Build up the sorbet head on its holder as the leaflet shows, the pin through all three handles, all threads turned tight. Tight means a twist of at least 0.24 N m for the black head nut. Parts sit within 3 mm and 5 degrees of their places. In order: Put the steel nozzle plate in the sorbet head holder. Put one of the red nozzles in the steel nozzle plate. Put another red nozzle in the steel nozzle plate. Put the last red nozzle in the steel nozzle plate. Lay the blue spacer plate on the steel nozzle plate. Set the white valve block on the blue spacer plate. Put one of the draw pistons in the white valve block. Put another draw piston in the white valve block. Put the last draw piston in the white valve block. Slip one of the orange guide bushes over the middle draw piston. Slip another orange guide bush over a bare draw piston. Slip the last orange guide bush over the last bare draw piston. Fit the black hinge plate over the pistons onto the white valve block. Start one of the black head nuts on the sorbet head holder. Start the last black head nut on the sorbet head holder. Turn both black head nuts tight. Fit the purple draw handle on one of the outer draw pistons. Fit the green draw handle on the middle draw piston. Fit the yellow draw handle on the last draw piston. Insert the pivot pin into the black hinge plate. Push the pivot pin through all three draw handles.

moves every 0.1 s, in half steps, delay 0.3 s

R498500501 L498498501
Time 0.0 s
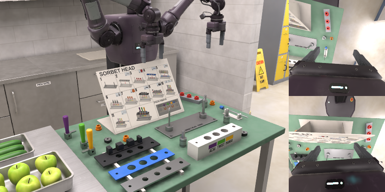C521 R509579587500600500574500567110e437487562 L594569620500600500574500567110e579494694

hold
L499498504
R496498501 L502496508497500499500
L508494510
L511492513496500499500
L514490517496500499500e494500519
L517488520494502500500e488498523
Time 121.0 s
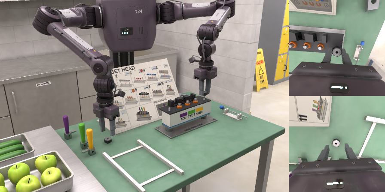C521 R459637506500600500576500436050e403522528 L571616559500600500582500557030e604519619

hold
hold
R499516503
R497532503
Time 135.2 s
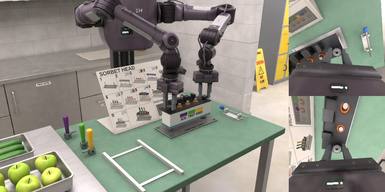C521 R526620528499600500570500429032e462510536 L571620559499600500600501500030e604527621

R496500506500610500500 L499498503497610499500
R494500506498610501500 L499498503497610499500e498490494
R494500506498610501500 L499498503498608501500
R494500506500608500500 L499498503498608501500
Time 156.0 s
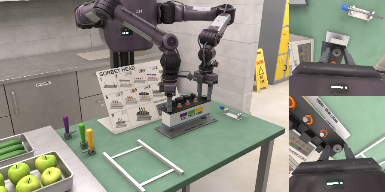C521 R525621528499600500504500400044e462510536 L571621559500600500575500434044e604528620

L496498501500498500500
R496500501500500500474 L496498501500500500474
hold
hold
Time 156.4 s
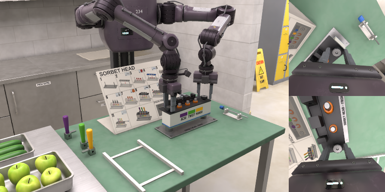C521 R526621528499600500548500412044e462510536 L571621560500600500596500474044e604529621

hold
hold
hold
R496498506500508500500 L498498501500508500500
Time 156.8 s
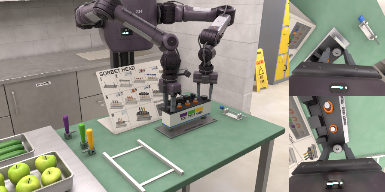C521 R526621528499600500548500412043e462510536 L571621559500600500596500474044e604529621

R496498506500544500500 L498498501500544500500
R496498506500582500500 L498498501500582500500
R496498506500598500500 L498498501500598500500e499486490
R496498506500602500500 L498498501500602500500
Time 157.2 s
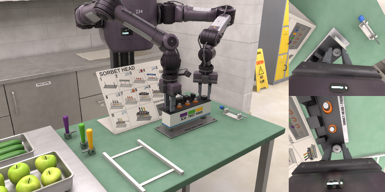C521 R526621528499600499546500411032e462511536 L571621559499600500596500471030e604529621

R496498506499604498500 L498498501500604500500
R496498506499604498500 L498498501498604501500
R496498508500602500500 L498498501498602501500
R496498508500602500500 L498498501497602499500e500488494
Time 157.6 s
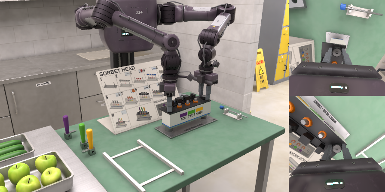C521 R526621528499600500479500402032e459517533 L571621560499600500556500417030e604527620

R496498508500602500500e503512501 L498498501497602499500
R496498508500602500500e506500500 L498498501498602501500
R496498508500602500500e507502502 L498498501498602501500e499494496
R498498507502604499500e505502503 L498498501498602501500
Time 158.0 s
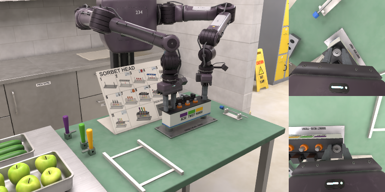C521 R526621528500600500416500445032e457524532 L571621560500600501480500402030e604525620

R498498507502604499500e503506503 L498498501498602501500
R498498507502602499500e504502501 L498498501498602501500e499486496
R498498507500602500500e506502498 L498498501499602503500
R498498507500602500500e504504501 L498498501499602503500
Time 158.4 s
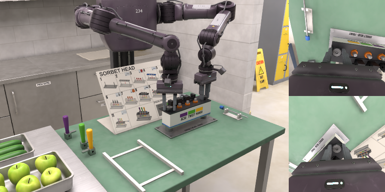C521 R525621528500600499401500510032e457524532 L571621560500600501423501437030e604523619

R498498507500602500500e505502503 L498498501499602503500
R500498506499604498500e502502499 L498498501499602503500
R500498506499604498500e502500499 L498498501501602502500
R500498506499596498500 L498498501501596502500
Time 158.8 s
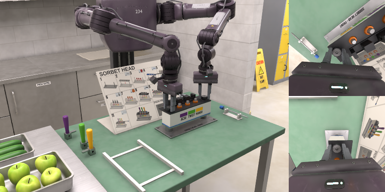C521 R525621528499600500436500577032e457524532 L571621560501600500400501510030e603521618

R498498507500562500500 L498498501501562502500
L498498501500524500500
R498498507502506499500
hold
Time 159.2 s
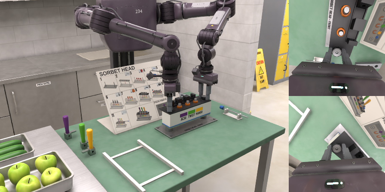C521 R526621528500600499515501599032e457525532 L571621560500600500441500581030e603518617

R498498507502508499500e507492502
R498498507502540499500e507488502
R498498507502566499500
R498498507502550499500
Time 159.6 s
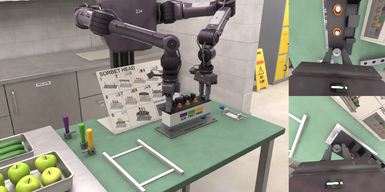C521 R526621528500600499525501597031e457526531 L571621559500600500448500585030e603518617

hold
hold
hold
R498498507500504500514 L498498501500502500514
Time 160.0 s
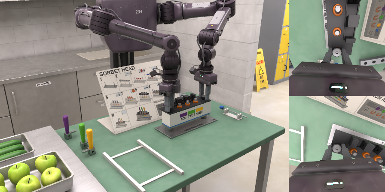C521 R526621528500600500554500584030e457525531 L571621560500600500448500586030e603518617

hold
hold
hold
L497498503500502500500
hold
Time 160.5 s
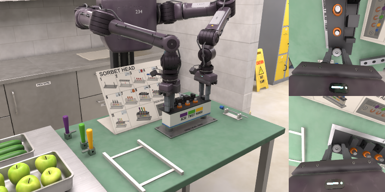C521 R526621528500600500556500583031e457525531 L571621560500600500449500586030e603518617

R496486499e505486503 L496486501e499500498
R496466499e501464502 L496464501e502486506
R481454500500492500500e486456496 L504456492500486500482
R451454499500476500500e456458487 L515466476500462500500
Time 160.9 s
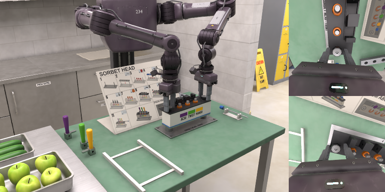C521 R526621529500600500557500582044e457525531 L571621559500600500450500586044e603518617

R425466495500462500500e433462482 L520484460500446500500
R405488491500452500500e420472482 L524504450502436499500
R398500491503446501500e420478486 L527520447502432499500
R396504492503444501500e417482491 L529530448499430498500
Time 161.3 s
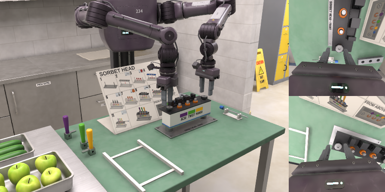C521 R521613528500600500550500587044e452516530 L573614557499600500438500579043e603516618

R397502494500444500500e413484497 L530536450497430499500
R396502496500446500500e413484503 L528540451497430499500
R397502494500446500500e417482510 L528544451500432500500
R396502492500446500500 L526548451500434500500
